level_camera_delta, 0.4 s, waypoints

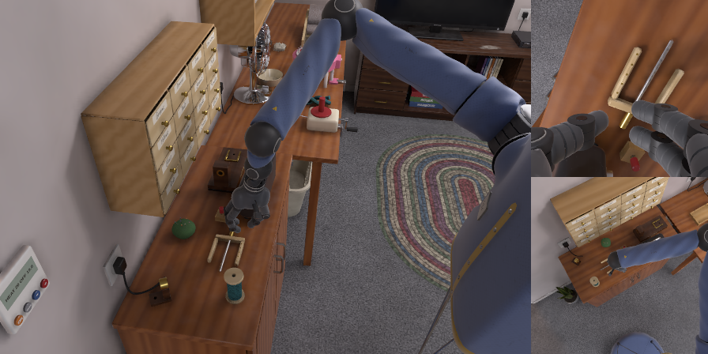R -63 955 937, -18 97 14, -96 -14 -22, 23, tips 0 -23 176, 15 22 178, -15 22 178. Camera 1074, 0 63 77, 100 0 0

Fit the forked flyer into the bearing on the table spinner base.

R484534486487544488501t500500500i500501500m500501500
